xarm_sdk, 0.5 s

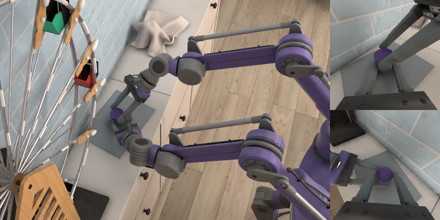R 684 -4 63, 50 50 -71, 71 -70 0, 49. L 684 0 20, 62 -62 -48, -71 -71 1, 39. Camera 279 707 1272, 17 -53 -83, -95 -33 1
right.set_servo_cartesian([684.0, -4.0, 63.1, -180.0, -45.1, 45.2])
right.set_gripper_position(519)
left.set_servo_cartesian([683.7, -0.1, 20.2, 178.9, -61.3, -43.9])
left.set_gripper_position(419)

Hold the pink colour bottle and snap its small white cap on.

right.set_servo_cartesian([682.0, -5.9, 67.4, -179.9, -45.2, 45.1])
right.set_gripper_position(699)
left.set_servo_cartesian([681.7, 2.0, 21.3, 178.9, -61.3, -43.9])
left.set_gripper_position(664)
